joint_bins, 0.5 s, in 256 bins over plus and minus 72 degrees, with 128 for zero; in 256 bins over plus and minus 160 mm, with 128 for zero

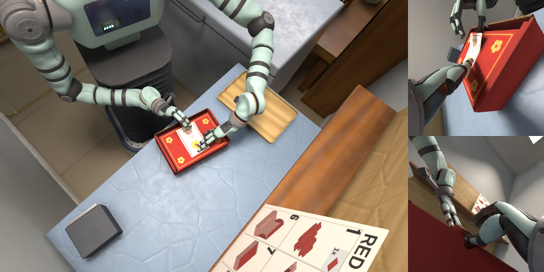R joints 11 8 -54 96 -95 -55 129, 432 48 97, 91 29 -30, 32 -2 95, 26, tips 11 18 105, 18 57 105, 4 56 105. L joints 58 51 -58 87 -99 58 96, 534 133 56, 26 -5 -96, 11 99 -2, 25, tips 46 -87 63, 24 -121 80, 5 -129 85. Torso joints 229. Base. Camera 722 -144 903, -26 26 -93, 52 85 9

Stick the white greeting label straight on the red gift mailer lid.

119 133 124 140 127 127 124 74 128 131 127 128 128 128 128 128 128 128 128 128 128 128 128 128 68 128 128 128 127 128 129 128 129 129 128 128 128 128
